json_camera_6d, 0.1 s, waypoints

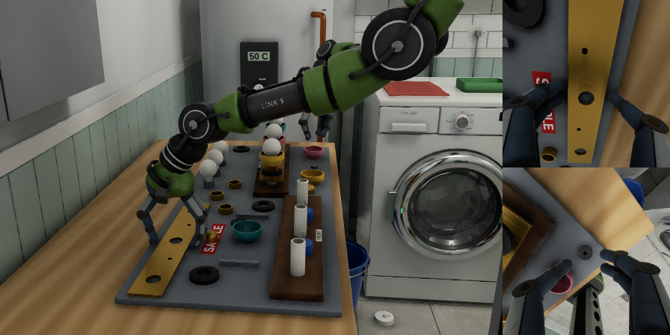R 193 -105 1526, 1 95 33, 74 -23 63, 40, tips 0 -29 145, 12 28 146, -12 28 146. L -147 131 961, 2 94 33, -99 -3 13, 66, tips 0 42 146, 12 -41 147, -12 -41 147. Base. Camera 470, -1 -94 -33
{"right": {"position": [0.193, -0.105, 1.526], "rotation": [-0.674, -0.234, 0.701, 0.739, -0.229, 0.634], "gripper": 0.040, "thumb": [0.000, -0.029, 0.145], "index": [0.012, 0.028, 0.146], "middle": [-0.012, 0.028, 0.146]}, "left": {"position": [-0.147, 0.131, 0.961], "rotation": [-0.136, 0.331, -0.934, -0.991, -0.031, 0.133], "gripper": 0.066, "thumb": [0.000, 0.042, 0.146], "index": [0.012, -0.041, 0.147], "middle": [-0.012, -0.041, 0.147]}, "base": [0.000, 0.000, 0.000]}

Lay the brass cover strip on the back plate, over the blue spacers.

{"right": {"position": [0.192, -0.105, 1.526], "rotation": [-0.679, -0.231, 0.697, 0.734, -0.230, 0.639], "gripper": 0.041, "thumb": [0.000, -0.029, 0.145], "index": [0.012, 0.028, 0.146], "middle": [-0.012, 0.028, 0.146]}, "left": {"position": [-0.147, 0.130, 0.961], "rotation": [-0.127, 0.328, -0.936, -0.992, -0.029, 0.124], "gripper": 0.062, "thumb": [0.000, 0.038, 0.146], "index": [0.012, -0.037, 0.147], "middle": [-0.012, -0.037, 0.147]}, "base": [0.000, 0.000, 0.000]}
